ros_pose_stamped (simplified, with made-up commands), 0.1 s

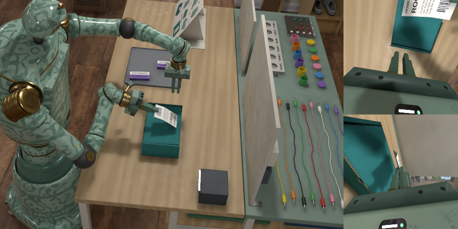R 531 14 164, 94 0 -34, 34 0 94, 0. L 609 153 164, 0 -21 -98, -100 0 0, 12. Base. Camera 611 -1272 1476, 0 70 -72, 100 7 6
right_pose: {position: {x: 0.5306, y: 0.0139, z: 0.1635}, orientation: {x: 0.577, y: 0.579, z: 0.406, w: 0.409}}
right_gripper: {position: 0.0000}
left_pose: {position: {x: 0.6095, y: 0.1526, z: 0.1639}, orientation: {x: 0.702, y: -0.705, z: 0.075, w: 0.074}}
left_gripper: {position: 0.0119}
base: {forward: 0.0000, left: 0.0000, turn_left: 0.000}

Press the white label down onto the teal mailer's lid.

right_pose: {position: {x: 0.5313, y: 0.0140, z: 0.1637}, orientation: {x: 0.577, y: 0.579, z: 0.406, w: 0.409}}
left_pose: {position: {x: 0.6095, y: 0.1528, z: 0.1636}, orientation: {x: 0.702, y: -0.705, z: 0.075, w: 0.074}}
base: {forward: 0.0002, left: 0.0000, turn_left: 0.000}
